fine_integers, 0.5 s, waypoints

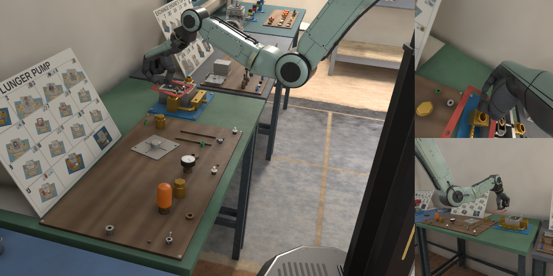R 649 -273 907, -1 2 -100, 89 -46 -2, 0, tips 22 43 130, 25 65 131, 8 53 79, -13 50 70. Base. Camera 496 1088 1458, -2 -88 -48, -100 -1 6
64898,-27339,90726,-26635,-16265,-45,0,2204,4335,12956,2481,6499,13078,828,5281,7858,-1340,4976,6957,0,0,0

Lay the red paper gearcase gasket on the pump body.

64231,-36608,91499,-25111,-18468,-42,0,2312,4840,12720,2595,6141,12863,825,5283,7848,-1338,4980,6948,19,0,0
